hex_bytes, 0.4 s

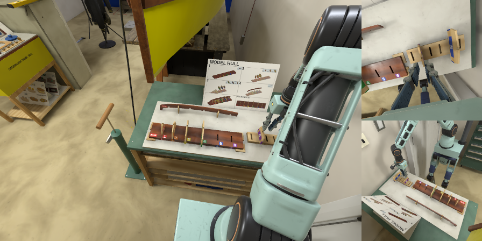R 436 626 458, -1 100 -1, 99 1 -15, 18. Base. Head 9 52. Camera 772, 0 78 62, 100 0 0

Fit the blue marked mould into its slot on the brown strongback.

864C77814800800800DE9800800800800800
